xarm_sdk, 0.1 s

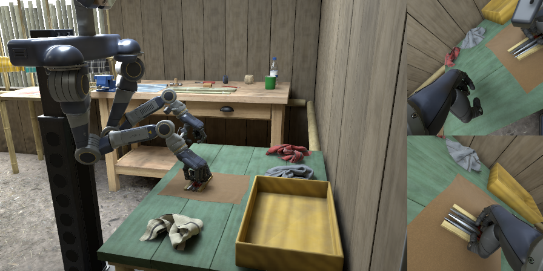R 426 0 9, -1 0 -100, 100 -10 -1, 10, tips 17 29 106, 18 65 108, 7 43 74, -10 40 66, -21 39 59. L 348 240 77, 0 1 -100, -100 0 0, 11, tips 17 -29 107, 17 -65 108, 6 -44 74, -10 -40 66, -21 -39 59. Base. Camera 776 -1149 580, -26 92 -30, 97 26 -2
right.set_servo_cartesian([425.8, 0.4, 9.1, -179.7, 0.0, 84.3])
right.set_gripper_position(89)
right.move_thumb(17.4, 29.1, 106.5)
right.move_index(17.8, 65.1, 107.7)
right.move_middle(6.5, 43.3, 73.8)
right.move_ring(-9.6, 40.1, 65.5)
right.move_little(-21.1, 39.2, 59.3)
left.set_servo_cartesian([347.7, 240.2, 77.4, 179.9, 0.3, -90.0])
left.set_gripper_position(96)
left.move_thumb(17.3, -28.7, 106.6)
left.move_index(17.5, -65.5, 108.0)
left.move_middle(6.3, -43.5, 74.2)
left.move_ring(-9.9, -40.1, 65.9)
left.move_little(-21.4, -38.6, 59.4)
base.move(0.0, 0.0, 0.0)

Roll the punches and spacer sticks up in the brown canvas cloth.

right.set_servo_cartesian([425.8, 1.4, 17.6, -179.7, 0.0, 84.3])
right.set_gripper_position(92)
right.move_thumb(17.4, 29.2, 107.1)
right.move_index(17.6, 64.3, 107.9)
right.move_middle(6.5, 43.3, 73.9)
right.move_ring(-9.7, 40.2, 65.7)
right.move_little(-20.9, 39.2, 58.6)
left.set_servo_cartesian([346.5, 231.6, 76.8, 180.1, -0.4, -90.0])
left.set_gripper_position(95)
left.move_thumb(17.0, -28.4, 106.5)
left.move_index(17.5, -65.5, 107.4)
left.move_middle(6.2, -43.7, 74.4)
left.move_ring(-10.1, -40.2, 65.7)
left.move_little(-20.7, -38.8, 58.8)
base.move(-0.1, -0.1, 0.0)
